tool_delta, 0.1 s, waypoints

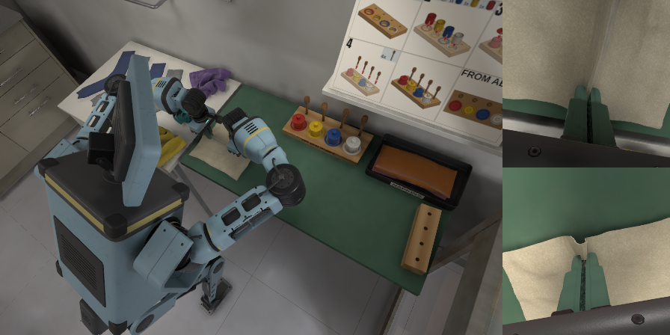R -165 977 638, 1 100 0, -57 1 -82, 2. L -319 978 746, 0 100 1, -57 1 -82, 2. Base. Camera 1813, -13 85 50, 99 15 0

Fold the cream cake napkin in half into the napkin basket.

R501498439499500499498 L501500441509500501498 B500500500
